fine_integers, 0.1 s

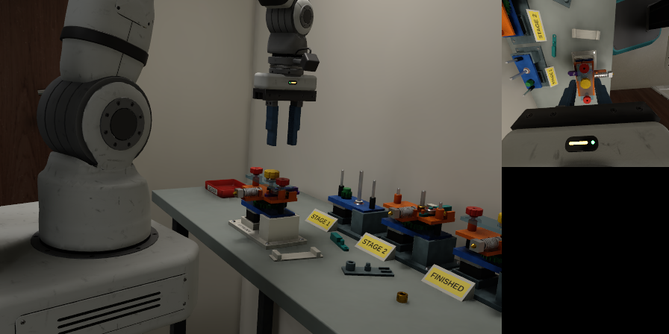R 460 70 202, -1 -1 -100, -98 20 1, 34. Base. Camera -233 -660 349, 63 75 -20, 77 -64 5
46003,6961,20169,19793,-24219,16,3394,0,0,0

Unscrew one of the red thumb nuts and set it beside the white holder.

47460,12280,19248,14114,-27995,40,3373,1,0,0
